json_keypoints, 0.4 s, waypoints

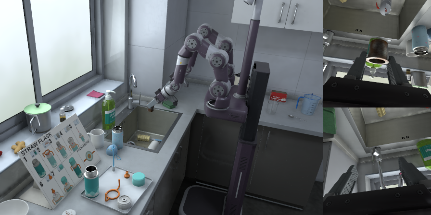R 466 -193 233, 67 0 -75, 1 100 0, 94. L 469 148 236, 69 -6 -72, 9 100 0, 48. Base. Camera -23 1738 995, 23 -88 -42, -96 -28 6
{"right": {"points": [386.5, -193.0, 322.6, 466.1, -250.4, 233.0, 466.7, -136.4, 233.1]}, "left": {"points": [385.7, 156.0, 322.3, 471.9, 182.3, 236.1, 465.6, 114.4, 236.0]}, "base": [0.0, 0.0, 0.000]}

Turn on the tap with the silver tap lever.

{"right": {"points": [386.9, -192.1, 322.6, 466.4, -249.7, 233.2, 467.1, -135.7, 233.0]}, "left": {"points": [385.9, 156.9, 322.1, 471.7, 177.9, 235.8, 466.3, 120.0, 235.9]}, "base": [-0.1, -27.9, -0.018]}
